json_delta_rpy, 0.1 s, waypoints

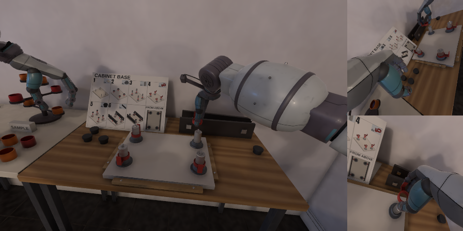R 893 0 140, 0 11 -99, 99 11 1, 50, tips 21 23 153, 35 101 155, 9 86 152. L 610 456 220, 0 0 -100, -93 38 0, 52, tips 21 -22 153, 34 -94 155, 9 -94 155. Camera 282 -114 436, 85 32 -43, 38 -93 5

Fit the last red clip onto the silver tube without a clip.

{"right": {"position": {"x": -15.6, "y": -14.8, "z": -24.0}, "rotation": {"roll": -0.2, "pitch": 1.0, "yaw": 0.6}, "grip": 0.29, "thumb": {"thumb_x": 4.0, "thumb_y": 21.1, "thumb_z": -4.1}, "index": {"index_x": -2.4, "index_y": -19.8, "index_z": -3.1}, "middle": {"middle_x": 0.0, "middle_y": -0.2, "middle_z": -0.1}}, "left": {"position": {"x": 0.1, "y": 0.8, "z": -2.0}, "rotation": {"roll": 0.2, "pitch": 0.1, "yaw": -0.5}, "grip": 0.44, "thumb": {"thumb_x": 0.2, "thumb_y": -0.7, "thumb_z": 0.0}, "index": {"index_x": 0.0, "index_y": -0.1, "index_z": 0.0}, "middle": {"middle_x": 0.0, "middle_y": -0.1, "middle_z": 0.0}}}
